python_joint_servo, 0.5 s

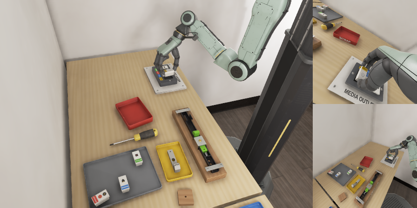R joints 38 -1 119 35 -104 -46, 437 -122 88, -9 12 -99, 92 40 -4, 46, tips 19 23 149, 31 88 150, 9 88 150, -14 52 67. Torso joints 684. Base. Camera 401 898 776, 7 -73 -68, -99 -10 1
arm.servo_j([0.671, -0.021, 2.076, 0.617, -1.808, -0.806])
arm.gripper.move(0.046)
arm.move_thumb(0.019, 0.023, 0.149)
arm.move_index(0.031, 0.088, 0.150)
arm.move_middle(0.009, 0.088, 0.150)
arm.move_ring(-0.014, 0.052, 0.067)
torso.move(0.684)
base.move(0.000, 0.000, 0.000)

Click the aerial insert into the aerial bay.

arm.servo_j([0.667, -0.025, 2.041, 0.609, -1.788, -0.817])
arm.gripper.move(0.032)
arm.move_thumb(0.022, 0.049, 0.143)
arm.move_index(0.030, 0.076, 0.147)
arm.move_middle(0.008, 0.076, 0.146)
